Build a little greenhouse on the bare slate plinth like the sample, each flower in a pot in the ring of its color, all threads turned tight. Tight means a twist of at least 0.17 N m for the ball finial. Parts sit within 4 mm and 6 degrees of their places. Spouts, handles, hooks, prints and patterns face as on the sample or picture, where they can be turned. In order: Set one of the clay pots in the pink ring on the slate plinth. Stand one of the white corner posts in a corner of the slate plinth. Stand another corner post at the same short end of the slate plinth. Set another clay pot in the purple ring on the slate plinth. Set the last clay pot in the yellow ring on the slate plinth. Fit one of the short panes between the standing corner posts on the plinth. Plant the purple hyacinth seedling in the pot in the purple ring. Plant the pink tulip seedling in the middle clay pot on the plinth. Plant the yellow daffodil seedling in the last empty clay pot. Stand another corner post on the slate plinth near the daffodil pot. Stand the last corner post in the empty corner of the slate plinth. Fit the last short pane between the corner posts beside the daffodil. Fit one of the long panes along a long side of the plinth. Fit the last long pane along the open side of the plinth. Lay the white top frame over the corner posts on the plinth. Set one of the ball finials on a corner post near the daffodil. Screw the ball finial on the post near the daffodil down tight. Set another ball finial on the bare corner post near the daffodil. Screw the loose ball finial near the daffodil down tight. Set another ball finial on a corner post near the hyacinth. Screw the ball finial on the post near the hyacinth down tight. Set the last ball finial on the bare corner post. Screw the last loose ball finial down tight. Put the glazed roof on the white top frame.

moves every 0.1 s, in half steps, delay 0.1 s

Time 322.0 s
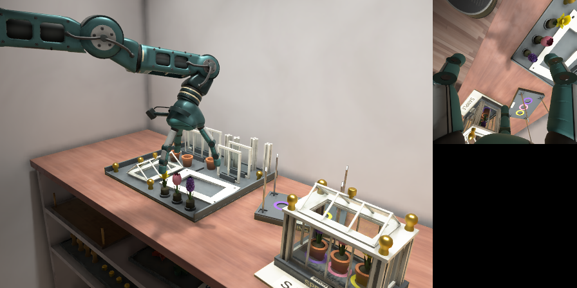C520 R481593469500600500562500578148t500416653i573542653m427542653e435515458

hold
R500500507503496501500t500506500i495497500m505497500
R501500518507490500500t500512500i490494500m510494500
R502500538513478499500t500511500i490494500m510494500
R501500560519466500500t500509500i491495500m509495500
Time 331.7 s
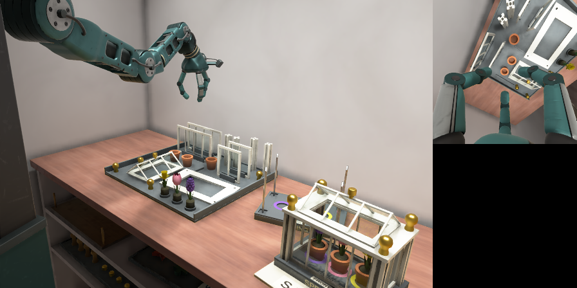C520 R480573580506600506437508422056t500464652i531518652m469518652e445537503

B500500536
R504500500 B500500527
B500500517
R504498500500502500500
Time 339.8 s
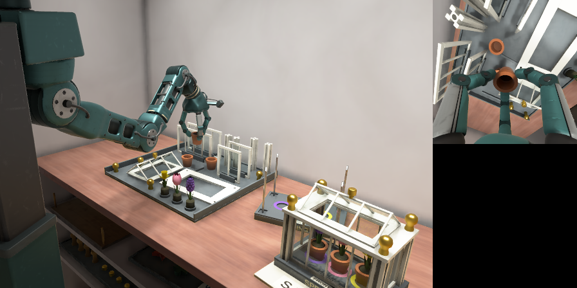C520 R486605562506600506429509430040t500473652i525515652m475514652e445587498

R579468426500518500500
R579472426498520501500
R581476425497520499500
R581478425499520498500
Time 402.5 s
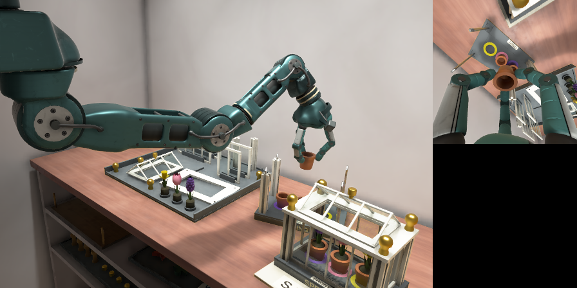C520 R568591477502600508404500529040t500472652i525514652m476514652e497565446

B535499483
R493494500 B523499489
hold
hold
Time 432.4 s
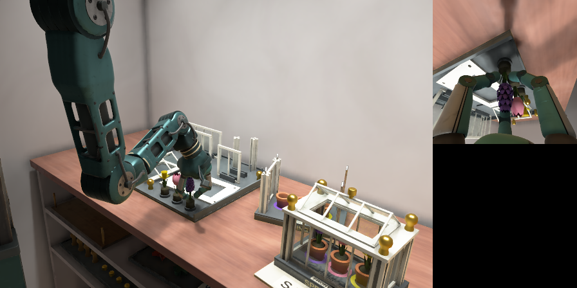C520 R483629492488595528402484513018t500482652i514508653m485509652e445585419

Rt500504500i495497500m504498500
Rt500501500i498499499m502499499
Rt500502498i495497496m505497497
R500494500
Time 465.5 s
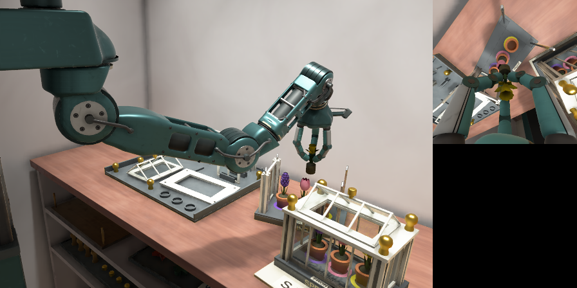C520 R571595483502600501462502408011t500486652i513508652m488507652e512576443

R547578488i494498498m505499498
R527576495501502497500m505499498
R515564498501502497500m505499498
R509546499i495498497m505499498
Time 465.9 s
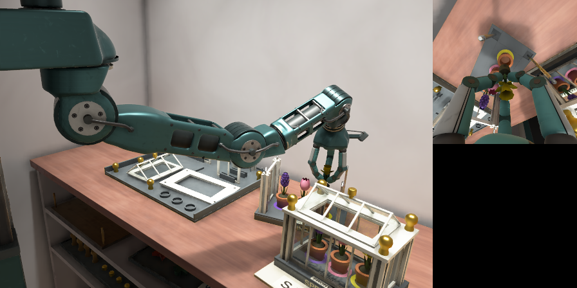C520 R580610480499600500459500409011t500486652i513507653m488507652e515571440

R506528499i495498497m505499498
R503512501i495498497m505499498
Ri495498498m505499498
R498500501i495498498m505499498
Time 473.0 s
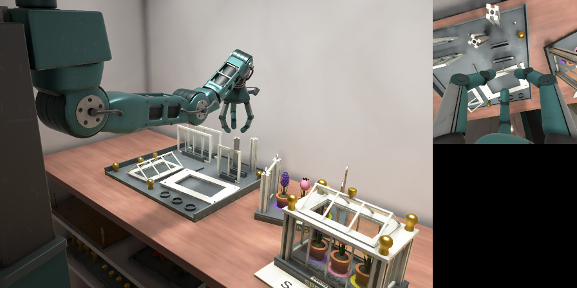C520 R518595548501600497509496401040t500472652i525514653m475514652e483560483

hold
hold
hold
R500502507503504498500
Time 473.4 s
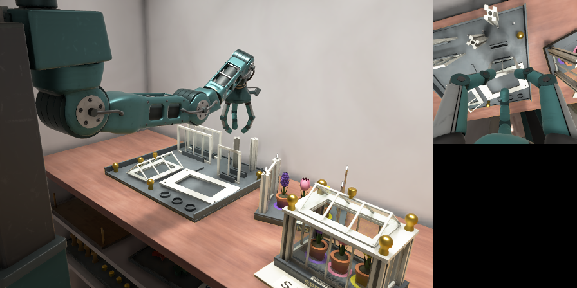C520 R519595548501600497509497400040t500472652i525514653m475514652e483560483

R501504513506508494500
R502510527508512490500
R502512538513518487500
R501518548516522483500
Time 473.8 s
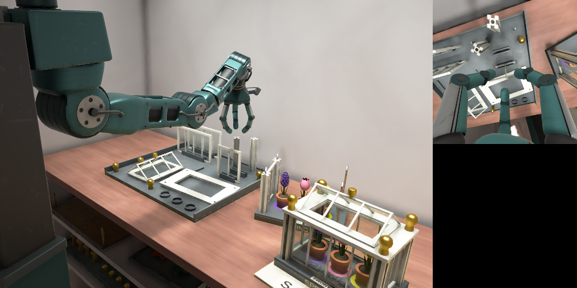C520 R520596552506600501502501400040t500472652i525514653m475514652e482563483

R503520552518526480500
R503518552518526480500
R504516549517524482500
R502514541515518486500
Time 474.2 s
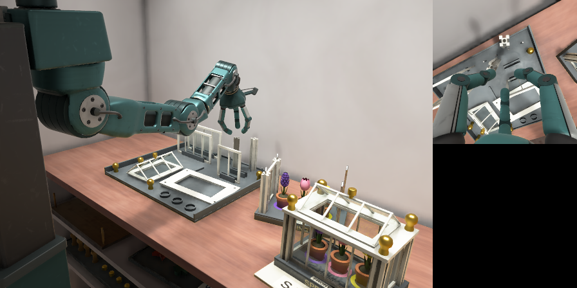C520 R521600562520597511485514402040t500472652i525514653m475514652e476569486

R501512532512514488500
R502508522508512490500
R501504513506508494500
R501502506
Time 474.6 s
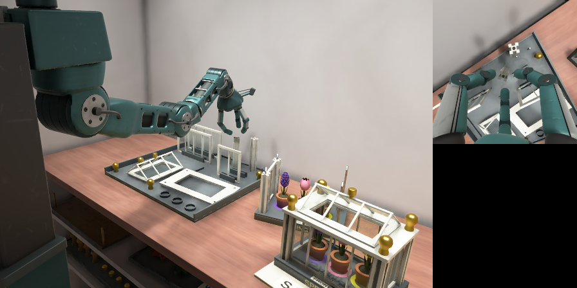C520 R522602569529594516477523406040t500472652i525514653m475514652e471571487

R501502502
hold
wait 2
R500508500
R500520500
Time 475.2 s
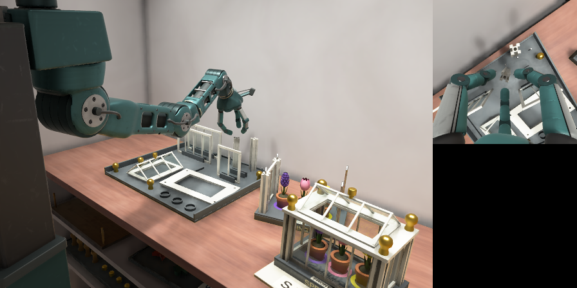C520 R522602569530594516476524406040t500472652i525514653m475514652e471571488

R502536499
R503546501501498497500
R501546502
R500540500500500500500
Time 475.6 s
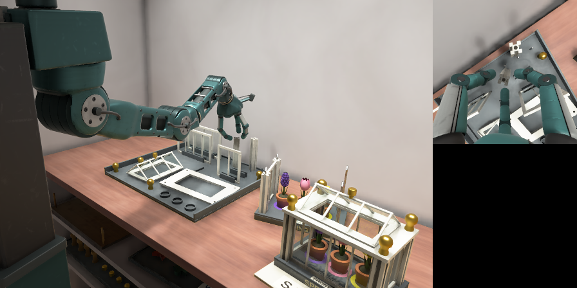C520 R522609569530594516477524406040t500472652i525514653m475514652e470574487

R500526500
R500518500
R500508500
hold
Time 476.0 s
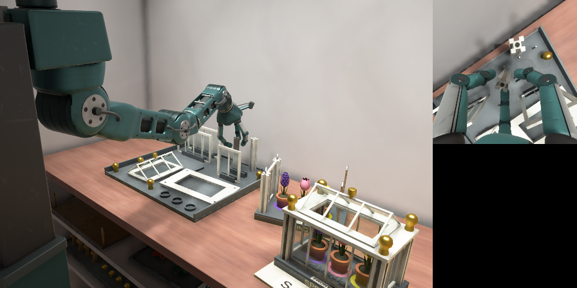C520 R522615570530594516477524406040t500472652i525514653m475514652e470576486

hold
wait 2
Rt500504500i495497500m504498500
hold
Rt500504500m504498500
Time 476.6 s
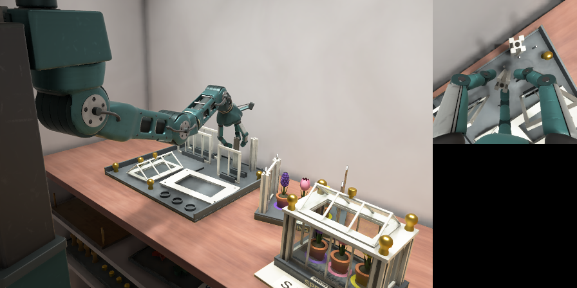C520 R522615570530594516477524406036t500474652i523513653m477513652e470576486

Rt500504500i495497499m504498500
Rt500504500i495497500m504498500
Rt500504500m504498500
Rt500499500i500500501m502499500
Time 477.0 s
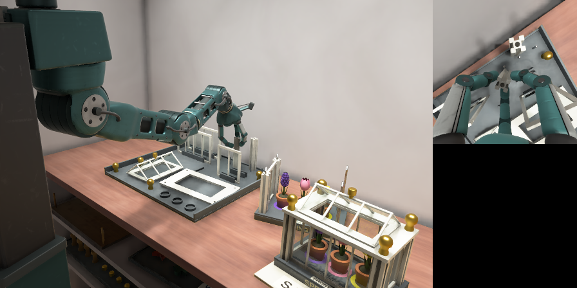C520 R522615570530594516477524406026t500479652i518510653m481511653e470576486

Rt500502499i496498498m504498498
Rt500505498i492496496m507496497
Rt500504499i495497497m504498498
R500494500t500503499
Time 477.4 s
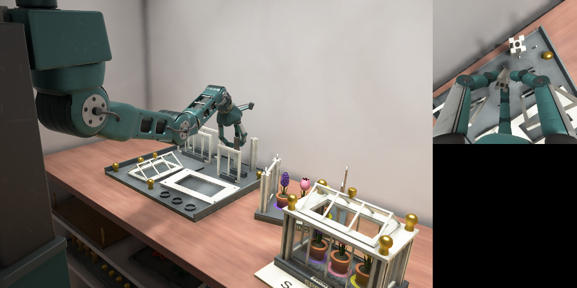C520 R522615570530594516477524406024t500479652i517510653m482510652e470576486

R500482500
R501460497
R503438493
R513426478500502500500
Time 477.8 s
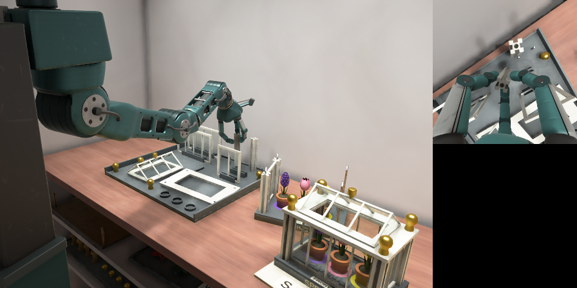C520 R522610569530594516477524406024t500479652i517510652m482510652e470575486

R525424457500506500500
R538434435499508503500t500503498i495497497
R547446423499508503500t500504498i495496497m504497498
R551452415499510503500i494496497m505497497
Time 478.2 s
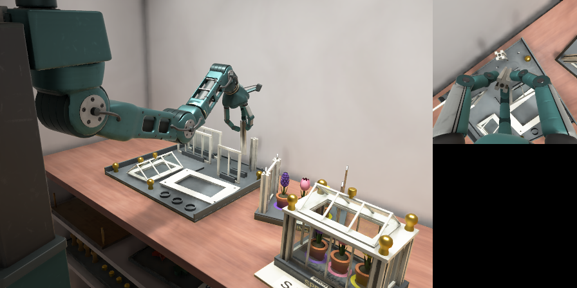C520 R528595559530594515473524407024t500479652i517510652m482510652e474575484

R552454412498510501500i494496497
R550456413498510501500m505497498
R550456413498510501500i494496497
R551454415499510503500
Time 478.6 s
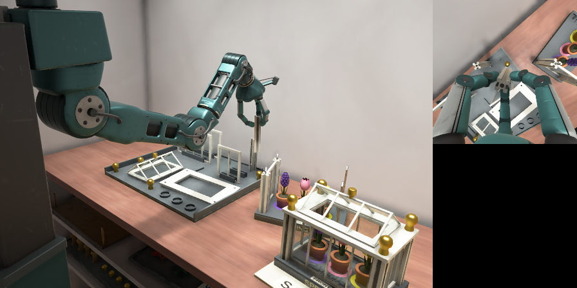C520 R538586541530594513466524409024t500479652i517510652m482510652e482577478

R553452414499510503500
R553454414498510501500
R550456413498510501500
R551462411499510503500
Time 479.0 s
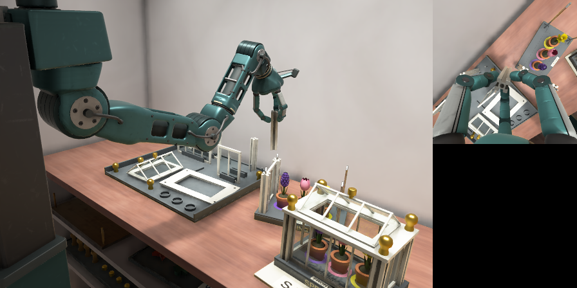C520 R549576523530595511460523411023t500479652i517510652m482510652e491574471

R553474409499510503500
R556484407498510501500t500504499i494495498
R556494407498510501500i494495498
R555498406499512503500i494495497
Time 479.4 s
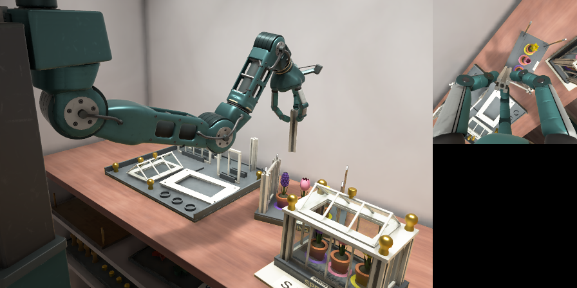C520 R561571503529595508453522415024t500479652i517510652m482510652e500571462

R557498405499512503500i494495497
R557498405498510501500i494495496
R555498406498510501500i495495497
R553498409498510501500i495495497
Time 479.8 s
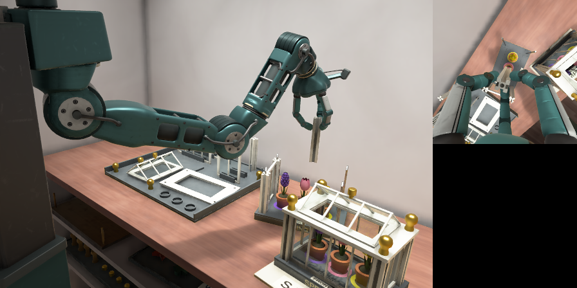C520 R572571483529596505446521418023t500479652i517510652m482510652e507570450

R550500416498510501500i495495497
R542504427500510500500i495495497
R534508440500508500500i495495497
R523510458500504500500i495495497m504497498
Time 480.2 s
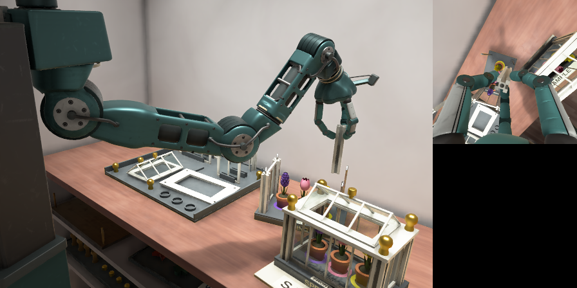C520 R582571466528596503440520423023t500479652i517510652m482510652e512568439

R517510473500502500500i495495497m504497498
R508508486500502500500i495495497m504497498
R502504496t500505498i495494497m504497498
R500500500i495494497m504497498
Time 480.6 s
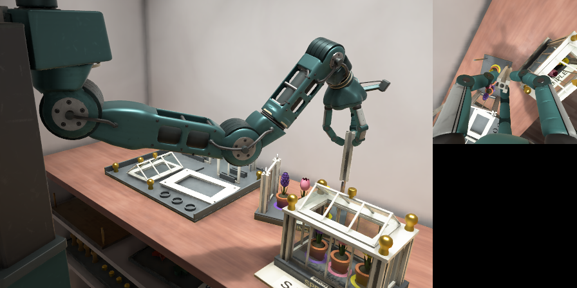C520 R585573461528596503439520424023t500479652i517510652m482510652e513568435

Ri495494497m504497498
Ri495494497m504497498
Ri495494497m504497498
Ri495494497m504497498
Ri495494497m504497498
Ri495494497m504497498
R499502503i495494497
R497504507i495494497
R498506508i495494497
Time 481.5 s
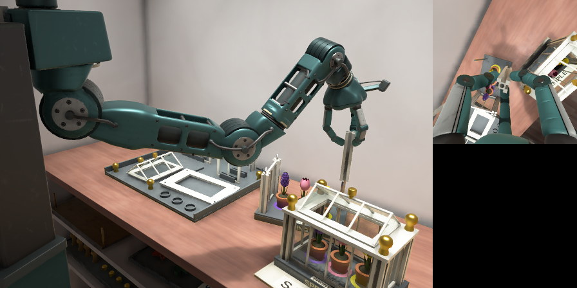C520 R585573461528596503439520424023t500480652i517510652m482510652e513568435

R499506505i495494497
R498508501i495494497
R500510500i495494497
R500510500i495494497
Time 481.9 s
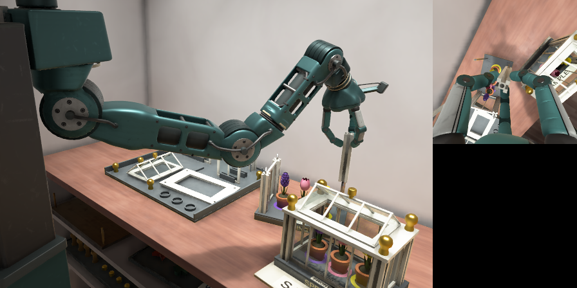C520 R585575462528596503439520424023t500480652i517510652m482510652e512569436

R500508500i495494497
R500506500i495494497
Ri495494497
Ri495494497
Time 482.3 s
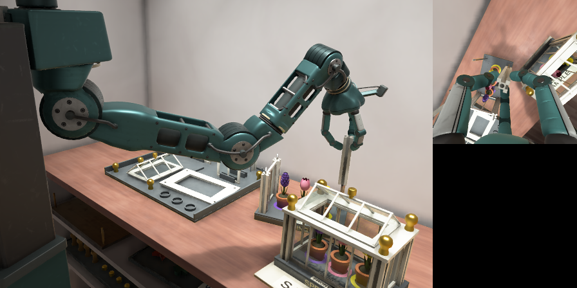C520 R585577462528596503439520424023t500480652i517510652m482510652e512570435

Ri495494497
Ri495494497
Ri495494497
Ri495494497m504497498
Ri495494497m504498498
Ri495494497
R499504498503502501500i495494497
R499514494505502501500i495494497
R499536491507502500500i495494497
R500560493505500501500i495494497
